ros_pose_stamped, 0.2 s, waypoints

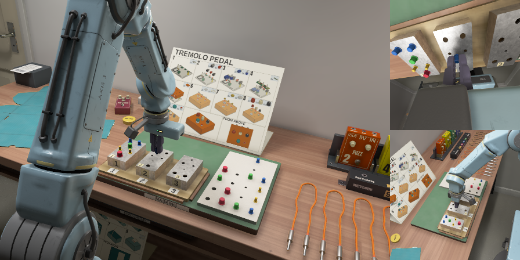R 494 59 954, 1 0 -100, -1 -100 0, 7. Base. Camera -200 -325 1441, 82 32 -47, 39 -92 6
pose: {position: {x: 0.4943, y: 0.0594, z: 0.9544}, orientation: {x: -1.000, y: 0.003, z: -0.004, w: 0.001}}
gripper: {position: 0.0072}
base: {forward: 0.0000, left: 0.0000, turn_left: 0.000}

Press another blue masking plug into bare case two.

pose: {position: {x: 0.4949, y: 0.0732, z: 0.9524}, orientation: {x: -1.000, y: 0.004, z: -0.001, w: 0.001}}
gripper: {position: 0.0000}
base: {forward: 0.0000, left: 0.0003, turn_left: 0.000}
